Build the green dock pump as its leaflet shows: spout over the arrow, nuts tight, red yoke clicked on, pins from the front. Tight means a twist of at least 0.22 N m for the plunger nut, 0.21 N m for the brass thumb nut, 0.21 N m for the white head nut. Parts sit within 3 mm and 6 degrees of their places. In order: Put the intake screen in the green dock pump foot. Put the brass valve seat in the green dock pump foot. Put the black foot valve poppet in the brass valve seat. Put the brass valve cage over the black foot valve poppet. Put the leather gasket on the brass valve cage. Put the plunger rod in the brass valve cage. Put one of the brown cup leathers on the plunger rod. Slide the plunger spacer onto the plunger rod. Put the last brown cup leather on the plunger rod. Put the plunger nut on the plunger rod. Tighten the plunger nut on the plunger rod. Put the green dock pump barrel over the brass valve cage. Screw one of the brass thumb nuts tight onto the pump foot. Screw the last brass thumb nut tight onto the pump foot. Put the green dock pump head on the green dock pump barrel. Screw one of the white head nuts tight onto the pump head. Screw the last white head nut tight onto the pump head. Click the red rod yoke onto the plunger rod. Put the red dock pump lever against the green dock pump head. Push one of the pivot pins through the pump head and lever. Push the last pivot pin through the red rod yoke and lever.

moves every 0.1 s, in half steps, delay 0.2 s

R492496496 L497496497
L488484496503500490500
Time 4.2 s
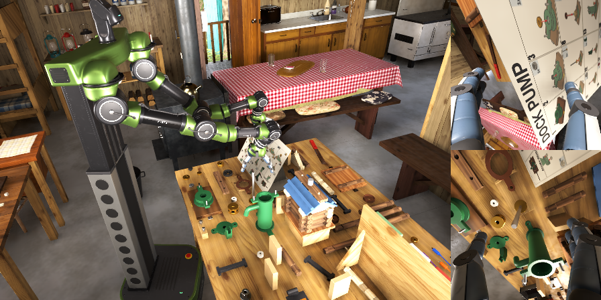C533 R522735571500600500600500493126t500425646i512574647m488574647e461654542 L546735668546588513411545510126t500575645i512426647m488426647e451681639

L476460492506500476500
L456436486510506464500
L441416479513514461500
L426424468519538471500
L414448453528570490500
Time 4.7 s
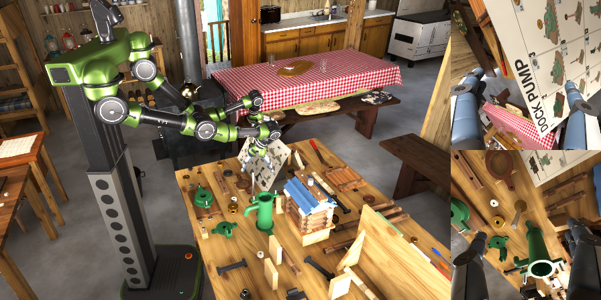C533 R522736571500600500600500493126t500425646i512574647m488574647e461654542 L543729667556581515417555513126t500575645i512426647m488426647e445687637

L404488438535600508500
L398528427541616525500
L395562418543620535500
L391586415545622541500
L391600413544622543500
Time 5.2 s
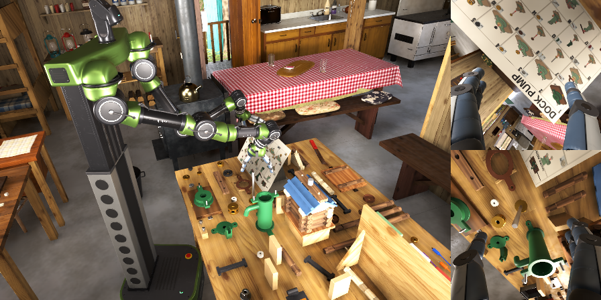C533 R522735571500600500600500493126t500425646i512574647m488574647e461653542 L527724657561579498439549562126t500575645i512426647m488426647e424699631

L388608412542622544500
L391610413541622542500
L391608415541622540500
L400600420537616537500
L409588427535608532500
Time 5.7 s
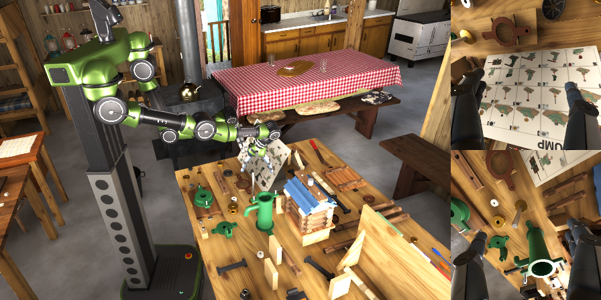C533 R522735571500600500600500493126t500425646i512574647m488574647e461653542 L506744640527595486500515599126t500575645i512426647m488426647e407704625

L423574437529592526500
L438558448524578519500
L456540463515556511500
L475522477
L488510490
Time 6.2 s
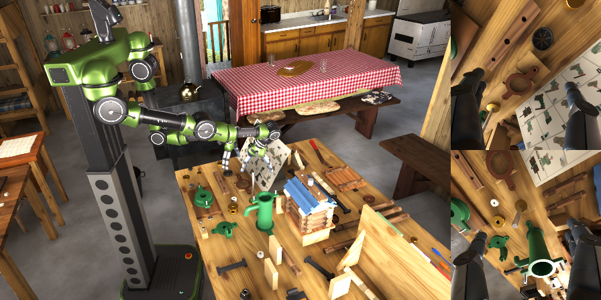C533 R522735571500600500600500493126t500425646i512574647m488574647e461653542 L489760627502600498560501580126t500575645i512426647m488426647e393705624

hold
hold
L497498499500500500500
hold
hold
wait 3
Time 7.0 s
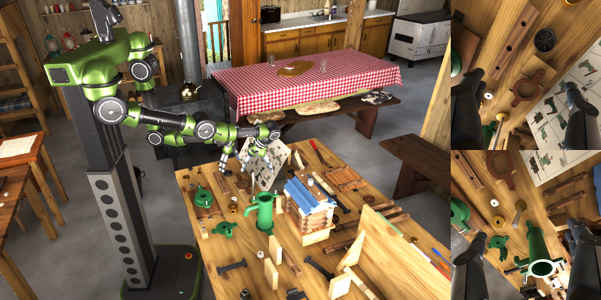C533 R522735571500600500600500493126t500425646i512574647m488574647e461653542 L487762625500600500568500574126t500575645i512426647m488426647e390705624

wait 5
R498494501501500497500
R513480517503498490500
R535456542505494479500
R560424574508490465500
R574392602512488451500
R578366623515486443500
R568352626517486442500
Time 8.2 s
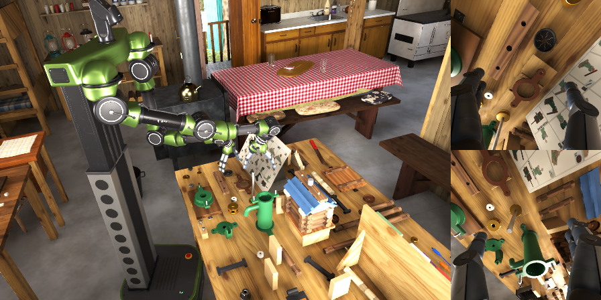C533 R527730576508600502600492495126t500425646i512574647m488574647e461653544 L487762625500600500568500574126t500575645i512426647m488426647e390705624

R554354616516488447500
R534376592516490458500
R520414559510494471500
R509452529507496485500
hold
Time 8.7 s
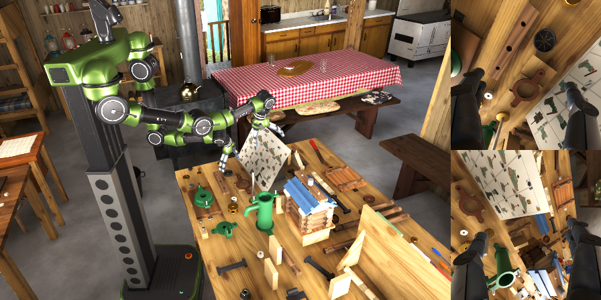C533 R540705599541590514591459500126t500425646i512574647m488574647e456654552 L487762625500600500568500574126t500575645i512426647m488426647e390705624

R499492503
hold
hold
hold
hold
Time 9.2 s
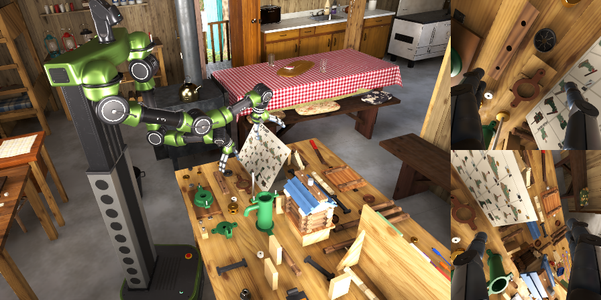C533 R542699604547587517588453501126t500425646i512574647m488574647e456654554 L487762625500600500568500574126t500575645i512426647m488426647e390705624

hold
R494496496
R493496494
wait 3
R499502492501498497500 L497498497t500499500i500501500m500501500
R505514466508484486500 L484498491502504499500t500491500i500509500m500509500
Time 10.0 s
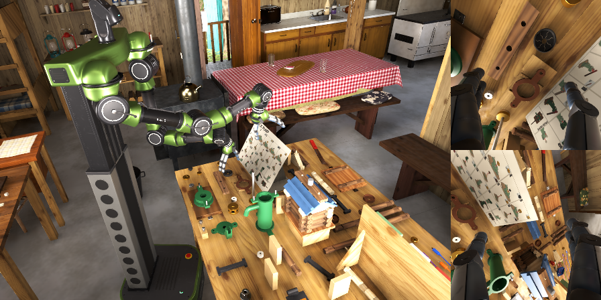C533 R541699603547587517588453501126t500425646i512574647m488574647e455655553 L487762625500600500568500574126t500575645i512426647m488426647e390705624

R511530432513466472500 L472498487502508499500t500488500i500512500m500512500
R509536388516444456500 L470498488t500489500i500511500m500511500
R502530352514430446500 Lt500489500i500511500m500511500
R483514329506424440500 Lt500489500i500511500m500511500
R468498322495424442500 Lt500489500i500511500m500511500
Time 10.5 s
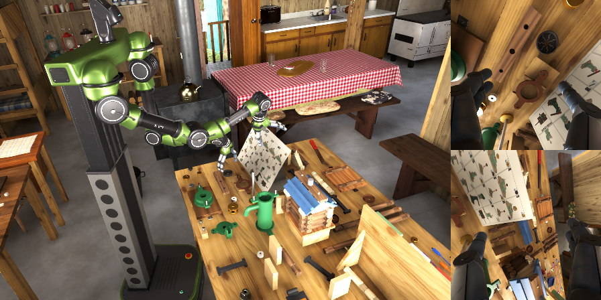C533 R544703593554578532579440513126t500425646i512574647m488574647e451666546 L484762624500600500570500572107t500563646i512439647m488439647e387705625

R451484324484426446500 Lt500489500i500511500m500511500
R442476327475430450500 Lt500489497i500511496m500511496
R433472333468434454500 Lt500489493i500511492m500511492
R428470335461438459500 Lt500488487i500513486m500513486
R422470337455440466500 Lt500488486i500512487m500512487
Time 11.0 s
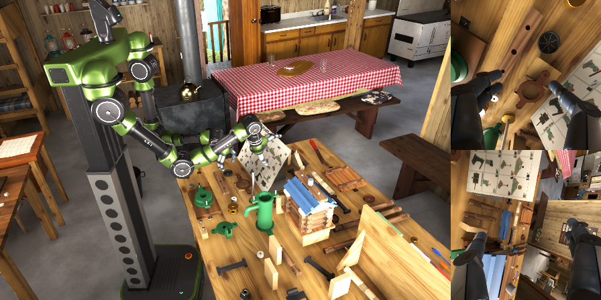C533 R538701560557559557537420547126t500425646i512574647m488574647e436688525 L483762624500600501570500571072t500545644i512456645m488456645e386705625

R418470338450442469500 Lt500495498i500501500m500501500
R415472342445444473500 Lt500491497i500505498m500505498
R414472344443446479500 Lt500498498i500500499m500500499
R410474346440448482500 Lt500493495i500507496m500507496
R411472347435448486500 Lt500488494i500510496m500510496
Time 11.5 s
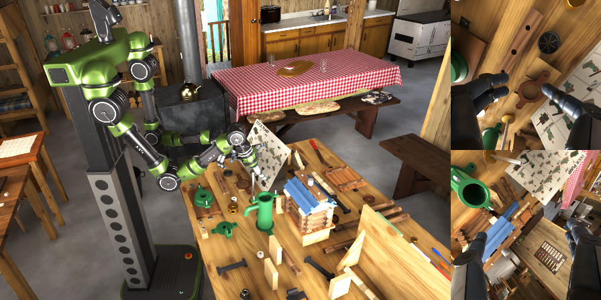C533 R523696529547565559495435576126t500425646i512574647m488574647e424695513 L483762624500600501570500571046t500531633i512468635m488468635e386705625

R411472347432450489500 Lt500501499i500501498m500501498
R412472349427450493500 Lt500505500
R413470351426452496500 Li500495500m500495500
R414468355423456499500
R421466367425460500500
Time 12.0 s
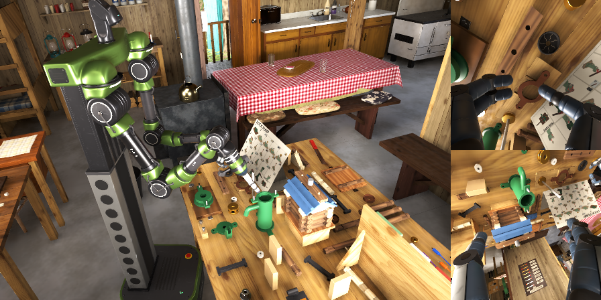C533 R506691499537584541461474588126t500425646i512574647m488574647e417698506 L483762623500600501570500571040t500529629i512472631m488472631e386705625

R430466381430466502500
R442468402439472503500
R454472421450478504500
R468480450467486502500
R483488472
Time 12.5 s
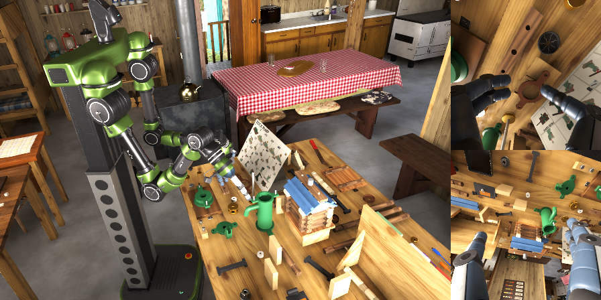C533 R492685474530595508440513579126t500425646i512574647m488574647e412700503 L483762623500600501570500571043t500531629i512471631m488471631e386705625

R492494490492496501500
R497498497
hold
hold
hold
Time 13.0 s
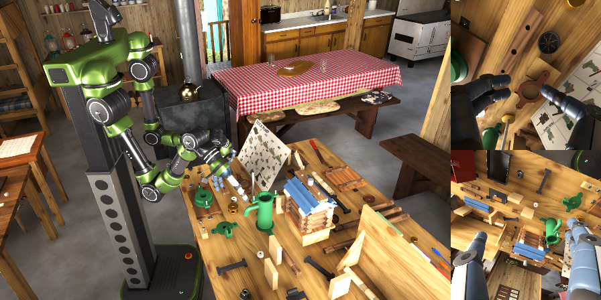C533 R489684468529596498436521574126t500425646i512574647m488574647e410700503 L483762623500600501570500571043t500531629i512471631m488471631e386705625

hold
R499498503
R500500504 L496498501
hold
R498500505
R497498503
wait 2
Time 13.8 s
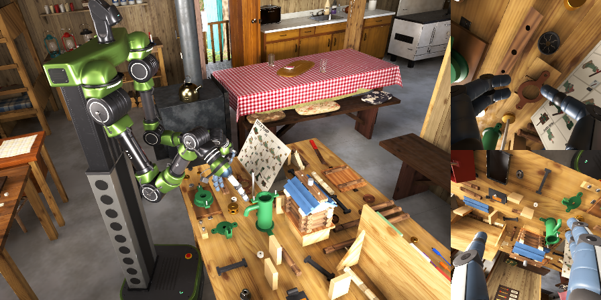C533 R489684469529596498436521574126t500425646i512574647m488574647e410700503 L483762624500600501570500571043t500531629i512471631m488471631e386705625

hold
B494501498
B482503494
B467506489
B455509485
B445511482
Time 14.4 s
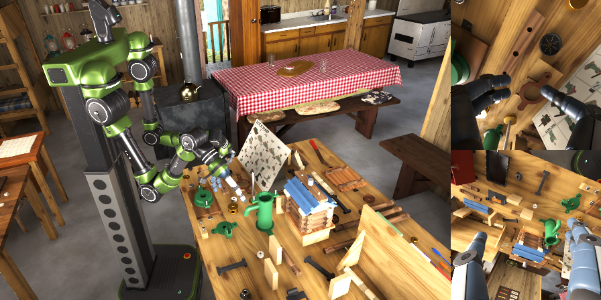C533 R486685468529596498437520575126t500425646i512574647m488574647e407700503 L481763623499600501571500570043t500531629i512471631m488471631e383705625

B439512480
B437512479
B439512479
B444511481
B452509483
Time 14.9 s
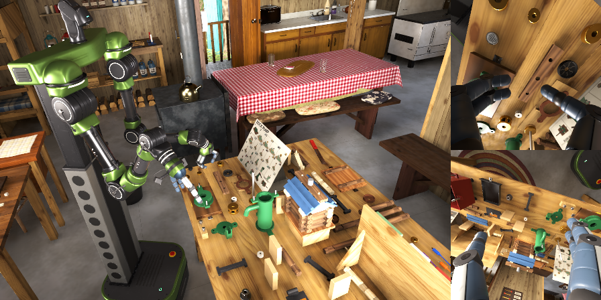C533 R446683470529596496442521579126t500425646i512574647m488574647e375700509 L453762624500600501576499565043t500531629i512471631m488471631e359705632

B463506487
B477504492
B490502497
hold
hold
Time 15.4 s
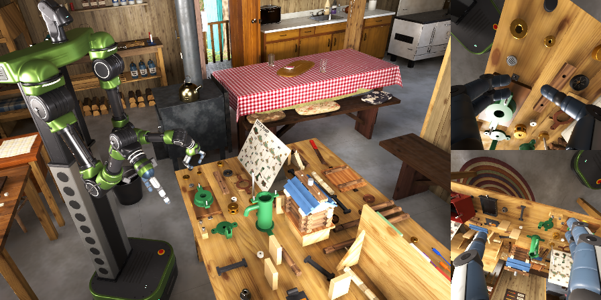C533 R422683472529595495446521581126t500425646i512574647m488574647e350700514 L436761625501600500579499562043t500531629i512471631m488471631e341705638

hold
hold
hold
hold
hold
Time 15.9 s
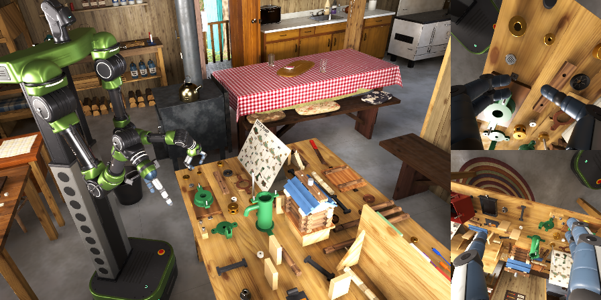C533 R424684471529596495446521581126t500425646i512574647m488574647e349700515 L437762625500600501579500562043t500531629i512471631m488471631e340705639

hold
L499504498
L491520493498506507500
L479538484495512510500
L463552480496520508500
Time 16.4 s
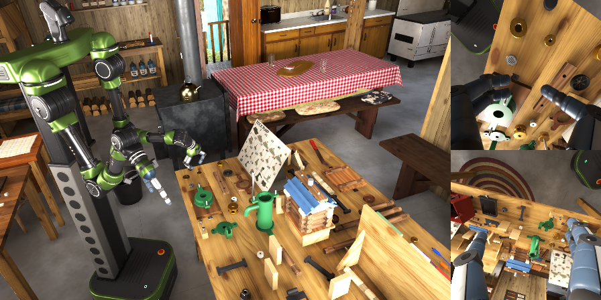C533 R424684471529596495446521581126t500425646i512574647m488574647e349700515 L437762625500600501579500562043t500531629i512471631m488471631e340705639

L451558478498522501500
R496498501 L445556480500522494500
L449546485501520491500
L464530490
L479516495
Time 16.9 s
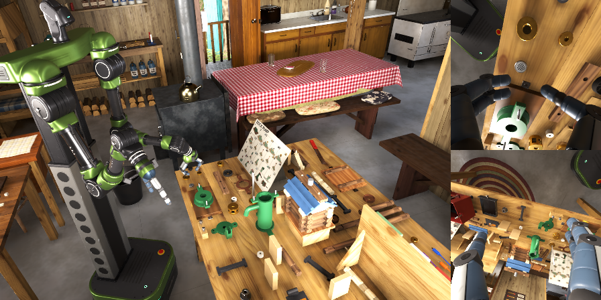C533 R423684471529596495446521581126t500425646i512574647m488574647e349700515 L429772621497600500586502552043t500531629i512471631m488471631e336705640

L491506499499504498500
hold
hold
hold
hold
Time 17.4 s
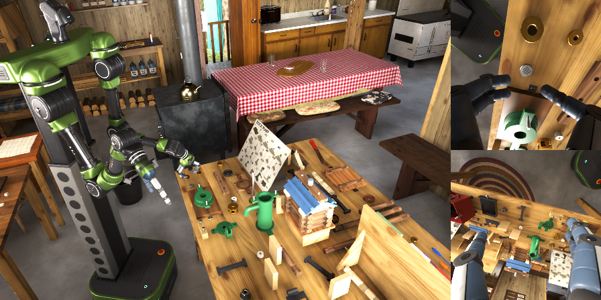C533 R423684471529596495446521581126t500425646i512574647m488574647e349700515 L426775620500600500588500547043t500531629i512471631m488471631e331704642

L498498501
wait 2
L502530499
L504560499
L504580499500498500500
L504578499
L502564499
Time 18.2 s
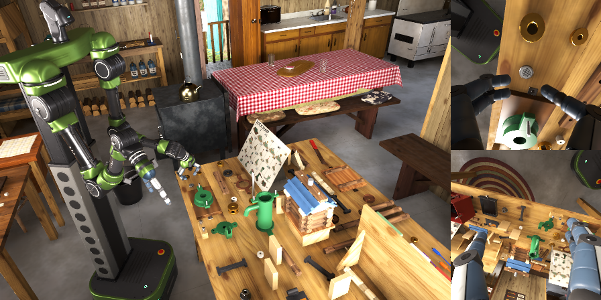C533 R423684471529596495446521581126t500425646i512574647m488574647e349700515 L427780620500600500588500547043t500531629i512471631m488471631e332704642

L500550500
L500530500
hold
hold
hold
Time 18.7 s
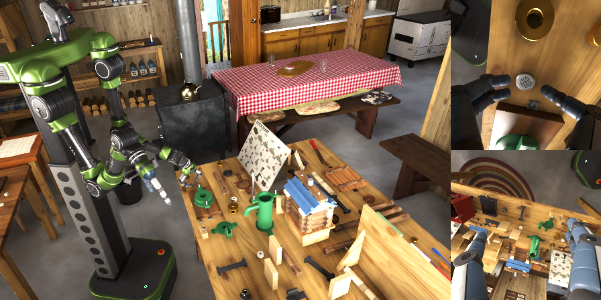C533 R423684471529596495446521581126t500425646i512574647m488574647e349700515 L427791620500600500588500548043t500531629i512471631m488471631e336705641

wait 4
L498502501
L497504499
L497508499499502498500
L497508499
L498510501
L498510501
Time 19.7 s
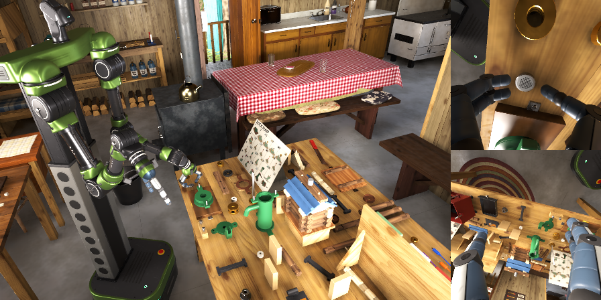C533 R423684471529596495446521581126t500425646i512574647m488574647e349700515 L427792619500600500588500548043t500531629i512471631m488471631e337705640

L500510500
L500510500
L498510501
L498510501
L498510501
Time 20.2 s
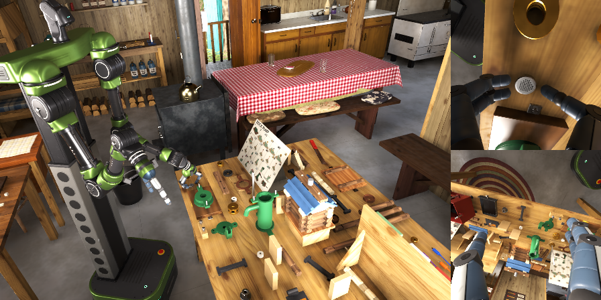C533 R423684471529596495446521581126t500425646i512574647m488574647e349700515 L427794619500600500588500547043t500531629i512471631m488471631e337705640

L498510501
L498498501
Lt500501501
hold
hold
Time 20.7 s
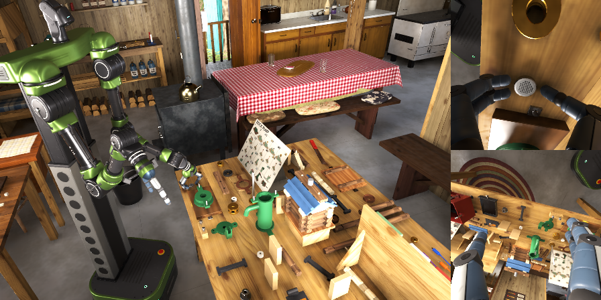C533 R423684471529596495446521581126t500425646i512574647m488574647e349700515 L427795619501600500588499547043t500530629i512471631m488471631e338705640

Lt500501501
hold
Lt500495500i500505500m500505500
hold
L498500501t500495500i500505500m500505500
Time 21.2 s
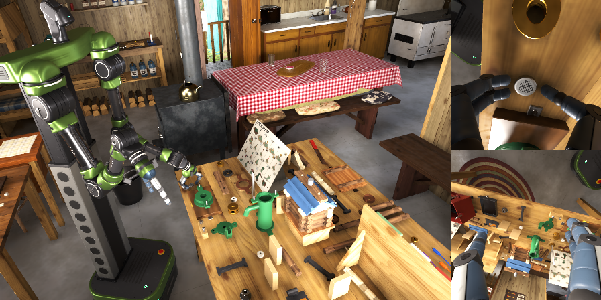C533 R423684471529596495446521581126t500425646i512574647m488574647e349700515 L427795619501600500588500547043t500531630i512471631m488471631e338705640

Lt500495500i500505500m500505500
Lt500495500i500505500m500505500
Lt500495500i500505500m500505500
Lt500495500i500505500m500505500
Lt500501500i500500499m500505500
